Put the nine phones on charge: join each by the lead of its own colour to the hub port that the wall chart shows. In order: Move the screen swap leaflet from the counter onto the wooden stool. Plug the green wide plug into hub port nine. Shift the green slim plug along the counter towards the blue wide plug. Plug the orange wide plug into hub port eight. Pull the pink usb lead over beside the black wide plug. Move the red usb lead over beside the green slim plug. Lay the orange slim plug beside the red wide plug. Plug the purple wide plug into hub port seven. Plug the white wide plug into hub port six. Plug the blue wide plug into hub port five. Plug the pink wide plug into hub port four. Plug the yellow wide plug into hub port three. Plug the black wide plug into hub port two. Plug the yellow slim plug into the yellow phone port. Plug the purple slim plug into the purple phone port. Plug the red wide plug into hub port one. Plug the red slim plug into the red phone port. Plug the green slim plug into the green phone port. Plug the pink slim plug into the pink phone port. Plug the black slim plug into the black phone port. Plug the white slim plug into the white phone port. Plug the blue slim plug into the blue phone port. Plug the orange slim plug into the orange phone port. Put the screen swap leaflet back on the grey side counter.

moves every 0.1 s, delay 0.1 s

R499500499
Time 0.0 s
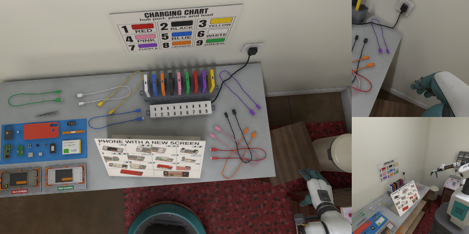C580 R614755225500600500511500599096t515488623i521606624m504606625r487607622l472604602e594675129

B500502500
B499509500
B499518500
B498527500
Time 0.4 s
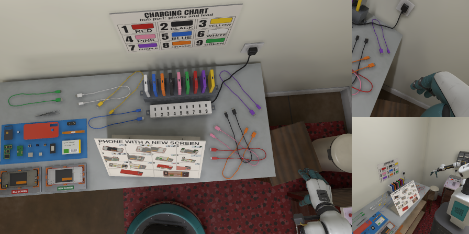C580 R613756225500600500511500599096t515488623i521606624m504606625r487607622l472604602e592675129

B497535500
B497542500
R498501499 B497548500
B496554500
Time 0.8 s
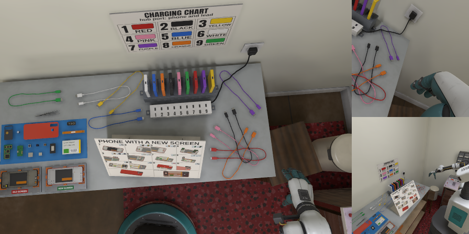C580 R596755225500600500511500599096t515488623i521606624m504606625r487607622l472604602e578675130

B496559500
B496563500
B495566501
B495567501
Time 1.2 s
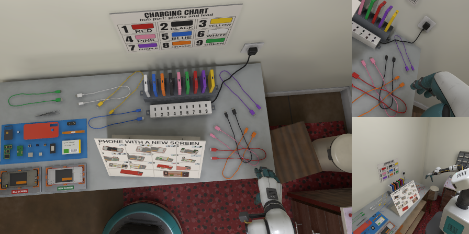C580 R568756227500600500511500599096t515488623i521606624m504606625r487607622l472604602e552675131

B496567500
B496567500
B495564500
B495560500
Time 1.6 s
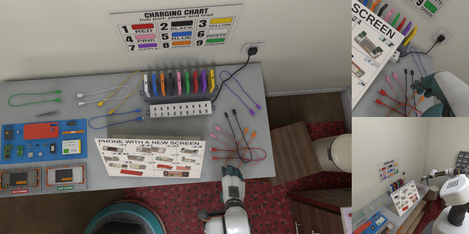C580 R538755228500600500511500599096t515488623i521606624m504606625r487607622l472604602e523676131

B495556500
B496551501
B497545500
B498538500
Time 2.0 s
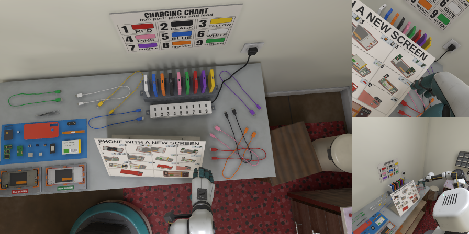C580 R514755228500600500511500599096t515488623i521606624m504606625r487607622l472604602e497675134

B498531500
B498523500
R505500503 B499513500
hold
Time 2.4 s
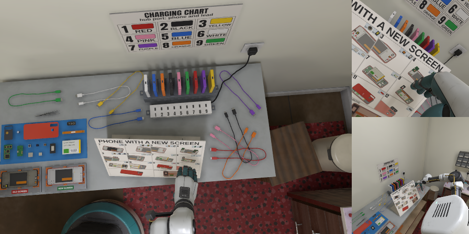C580 R501755229500600500511500599096t515488623i521606624m504606625r487607622l472604602e483675135

hold
R505502505500500500500
R502500505
hold
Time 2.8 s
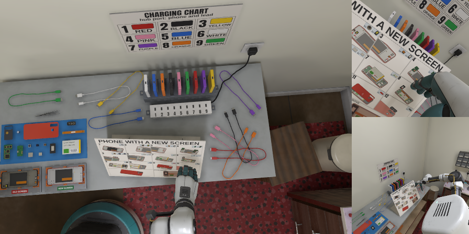C580 R502756229500600500511500599096t515488623i521606624m504606625r487607622l472604602e482675135

hold
R503501503
hold
hold
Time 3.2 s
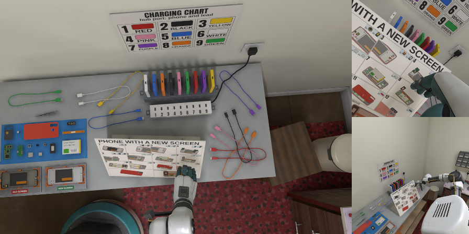C580 R501755229501600500511500599096t515488623i521606624m504606625r487607622l472604602e482675135

hold
hold
hold
R506500502500502503500
R509500499501506507500
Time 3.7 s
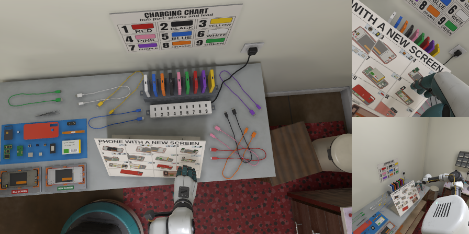C580 R501755229500600500511500599096t515488623i521606624m504606625r487607622l472604602e482675135

R512499496502510511500
R514500494503513515500
R515501493504515519500
R513502492504517524500
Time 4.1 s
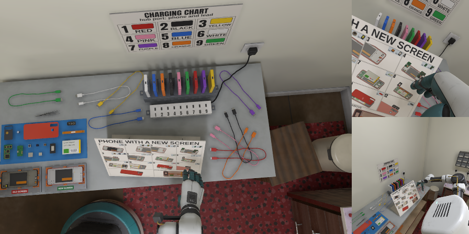C580 R505755226483598506527499596096t515488623i521606624m504606625r487607622l472604602e485679130

R510504493504517528500
R506505495505516531500
R502505498505515533500
R497505500505513535500e511548480
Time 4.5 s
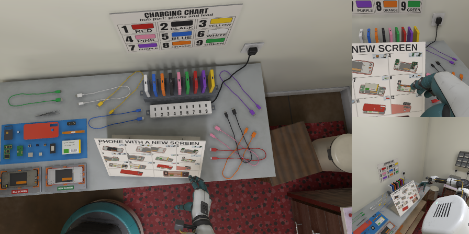C580 R505755221448583522549508587096t515488623i521606624m504606625r487607622l472604602e491692120

R493504504505510536500e508552482
R490503507505507535500e505549489
R489501509505504532500
R488498511505502529500
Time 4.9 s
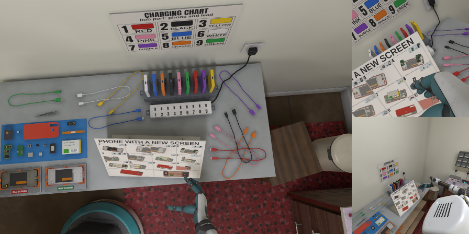C580 R499754222416541537550529581096t515488623i521606624m504606625r487607622l472604602e495718112

R489498510505501525500
R491497509504500520500
R495497507503500515500
R498499506502500509500
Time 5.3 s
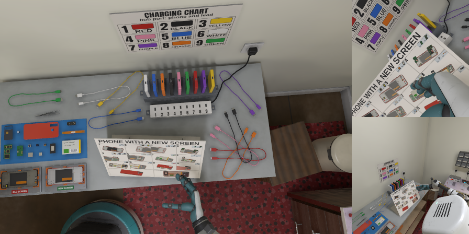C580 R494751224409514539541537583096t515488623i521606624m504606625r487607622l472604602e494727113

R501500505
R502501504500500501500
hold
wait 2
R500500507500496496500t500503501i500497501m500496500r500497500l500498501
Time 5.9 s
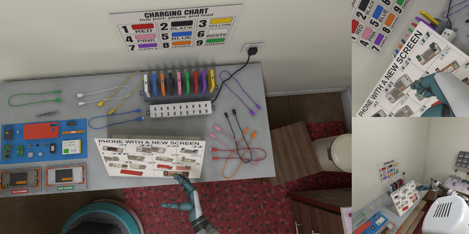C580 R493751224408508539539539584096t515488623i521606624m504606625r487607622l472604602e494730114

R496498511501493491500t500512501i500488501m500488500r500488500l500491505
R491496518502489485500m500488500r500488500
R488494523501487480500t500512500i500489500m500488500r500489500l501493503
R485492528501486477500t500511500i500489500m500488500r500488500l501489503
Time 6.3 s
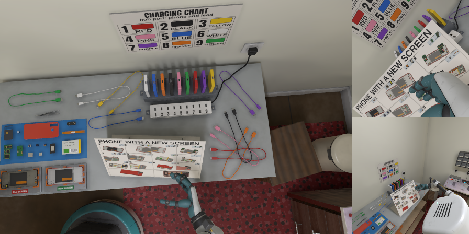C580 R490750227407519531535533587083t515498625i521595626m504596625r488597622l472597606e492738120

R484490530500485475500t500503500i500498500m500499500r500493500l500495502
R482488533499485473500t501516500i500492500m500496500r500493500l499495501
R479486537498484470500t500502500i500501500m500499500
R475485538497484469500t501517499i500491500m500493500
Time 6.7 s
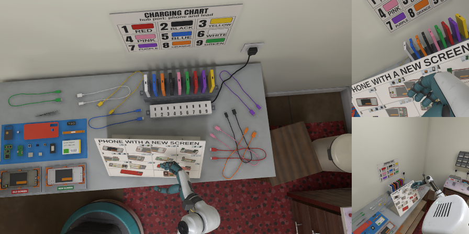C580 R483747238415551510525523594066t515508625i521587626m504589625r488586622l473587610e482747145

R472483538495484468500t499498500i500498500m500498500
R470484536494484467500t500508499i500495499m500497499
R468487535494484467500t499493500i500501500m500499500
R467491532493484467500
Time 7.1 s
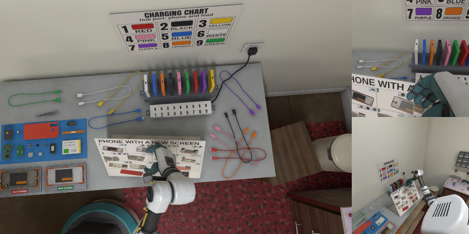C580 R472741253446583489512521597052t515516624i521581626m504584625r488584622l472586610e461738178

R466495528492485467500i500502500
R469498525492486466500
R477501521494487465500
R484502519496488465500
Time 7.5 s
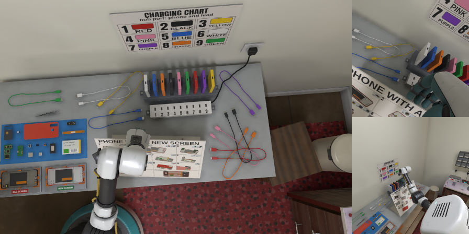C580 R459739264494595471503529596057t515511624i521583625m504583625r488584622l472586610e436724193

R490503519498489465500
R493503518500489466500
R495507514501491469500
R499511509501493476500
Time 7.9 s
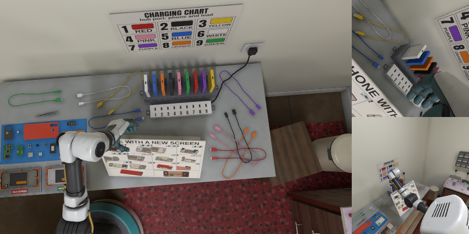C580 R455738271545584470503532595057t515511624i521583625m504583625r488584622l472586610e418724197

R507514503500496485500
R515516498500498492500
R517518496
R514515497
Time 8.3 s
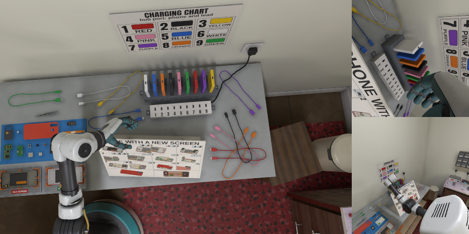C580 R457742272566571474504531595057t515511624i521583625m504583625r488584622l472586610e414734195

R508508499
R503503501
hold
hold
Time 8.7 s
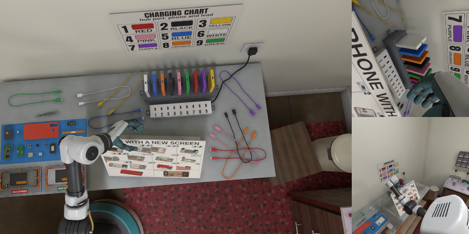C580 R461746271567570475504531595057t515511624i521583625m504583625r488584622l472586610e415738194

hold
hold
R502502502
R503502503
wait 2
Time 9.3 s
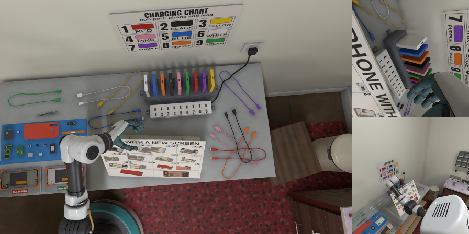C580 R461746271566570475504531595057t515511624i521583625m504583625r488584622l472586610e416738194

hold
R508509498
R516518494
R522524492
R523524492500499501500
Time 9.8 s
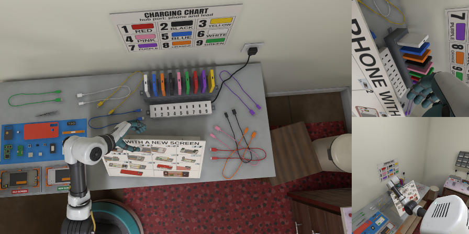C580 R464749270566570475504531595057t515511624i521583625m504583625r488584622l472586610e417741193

R521522493
R517518494
R509510497
R504504500
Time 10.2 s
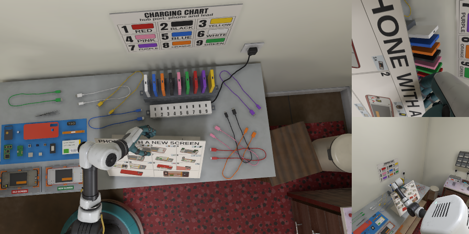C580 R472758266566571475503531595057t515511624i521583625m504583625r488584622l472586610e422748190

hold
Rt500505500i500495500m500495500r500495500l500497500
hold
Rt500505500i500495500m500495500r500495500l500497499
Rt500504500i500495500m500495500r500495500l500497499
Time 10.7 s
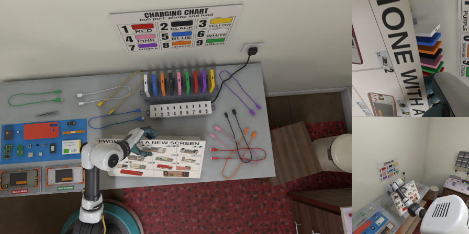C580 R473759266566571475503531595050t515514624i521579625m504580625r488580622l472583610e423749189

Rt500504500i500495500m500495500r500495500l500496500
Rt500504500i500495500m500495500r500495500l500494500
Rt500504500i500495500m500495500r500495500l500494500
Rt500504500i500495500m500495500r500495500l500495500
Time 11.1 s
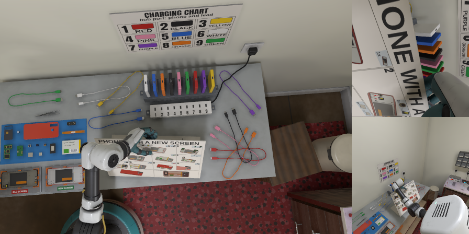C580 R473759266566571475503531595040t515519624i521573625m504574625r488574622l472578609e423749189

Rt500504500i500495500m500495500r500495500l500494500
Rt500504500i500495500m500495500r500494500l500494500
Rt500504500i500495500m500495500r500495500l500495500
Rt500505500i500495500m500495500r500494500l501495500
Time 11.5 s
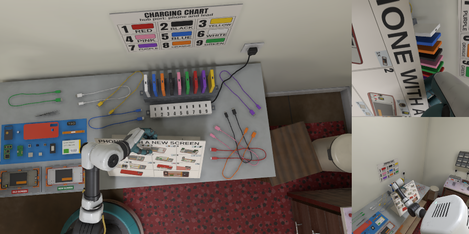C580 R473759266566571475503531595029t515523624i521567625m504568625r488568622l472570609e423749189

Rt500505500i500495500m500495500r500494500l501495500
Rt500505500i500495500m500495500r500494500l500495500
Rt500505500i500495500m500495500r500494500l500495500
Rt500505500i500495500m500495500r500499500l500495500
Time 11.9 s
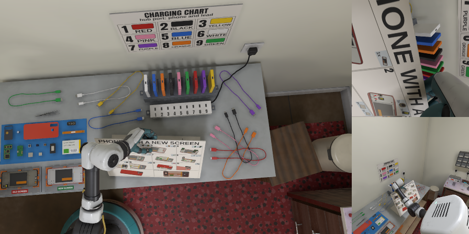C580 R473759266566571475503531595017t515529625i521561625m504561626r488561622l473564609e423749189

Rt500505500i500495500m500494500l500495500
Rt500505500i500495500m500494500l500495500
Rt500505500i500494500m500494500l500501500
Rt500505500
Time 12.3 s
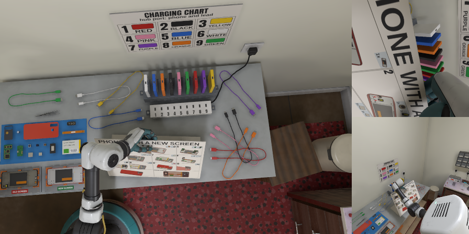C580 R473759266566571475503531595005t515535625i521555626m504555626r488560622l472558609e423749189

Rt500501499i500499499m500498499r500499500l500499500
Rt501508497i500496498m500496497r500498499l500499500
Rt501516494i499493497m500494497r500497499
Rt502520492i499491496m501493496r500497499l501499500
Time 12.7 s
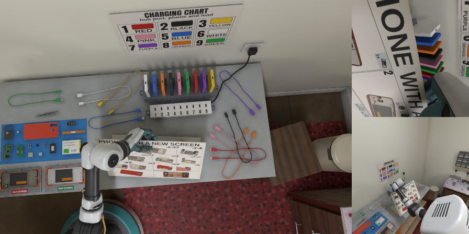C580 R473759266566571475503531595001t515537624i521552625m504553626r488559622l472558609e423749189

Ri499491496
Ri499490496m501492496
Rt502518493l500498499
hold
Ri500490496
R501501500
R501499495503500500500
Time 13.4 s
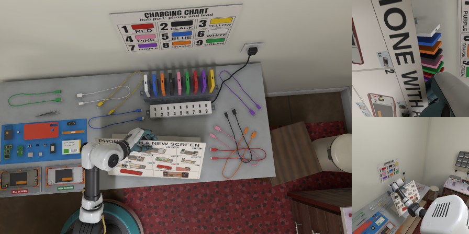C580 R473759266566571475503531595000t515539624i520551625m505553626r487557621l472557609e423749189

R501496490505501500500
R501494483508501500500
R501491478510500500500
R501490473512500500500
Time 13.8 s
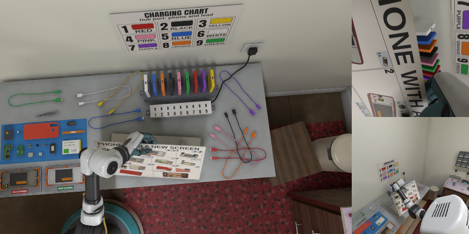C580 R473757262566572480503524597000t515539624i521551625m505553626r487557621l472557609e423755186

R502489470513501500500
R502489467514501500500
R502489468514501500500
R501484473512501500500
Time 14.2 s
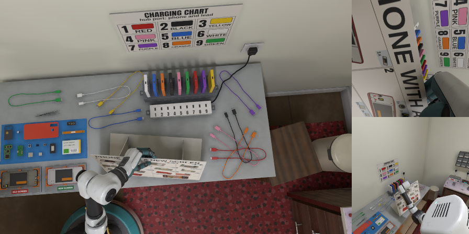C580 R472752249566575494503505600000t515539624i521551625m505553626r487557621l472557609e424768177

R501478479509500499500
R501473489505500500500
R501471497
R501474501
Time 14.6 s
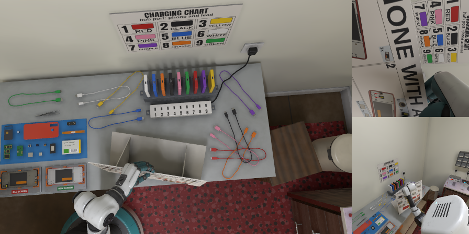C580 R472744240567574505503491600000t516539624i521551625m505553626r488556621l472557609e427772173

R501481502
hold
R502497501
hold
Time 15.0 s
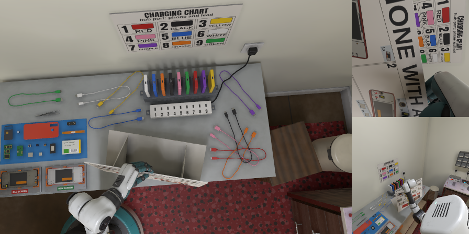C580 R472736240567575504504491600000t516539624i521552625m505553626r488556621l472557609e427766178

hold
hold
B500498500
B501493500
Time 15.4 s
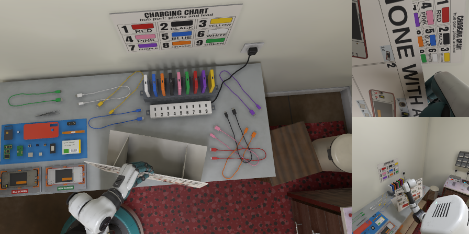C580 R472735240567574504504491600000t516539624i521552625m505553626r488556621l472557609e427766178

R502501501 B502488500
B503483500
B504478500
B505473500
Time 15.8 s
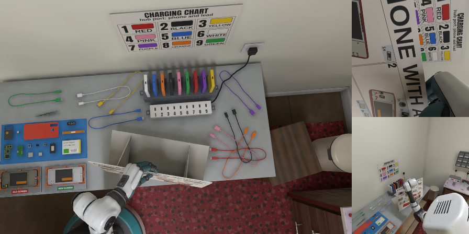C580 R478735241567575504504491600000t516539624i521552625m505553626r488556621l472557609e435766178

B506469500
Rt501517494r500499500 B506465501
B507461501
B508457500
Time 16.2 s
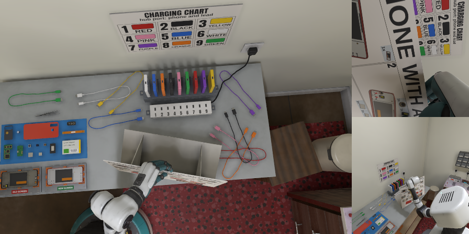C580 R490735242567574504504491600000t516539624i521552625m505553626r488556621l472557609e446766179

B509453500
B509449500
B509447501
B510443502
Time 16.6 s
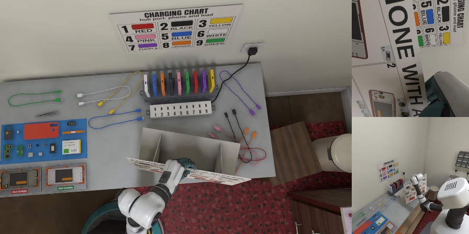C580 R511735243567575504504491600000t516539624i521552625m505553626r487556621l472557609e466766180

Rm500492496r500498499 B511441501
B510439500
B510438500
B511436500
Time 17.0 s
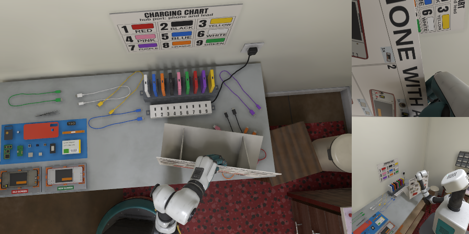C580 R536735245567574505503491600000t516539624i521552625m504553626r487555621l472557608e492767182

B512433499
B512433500
R496501503500500499500 B513434501
B512434501
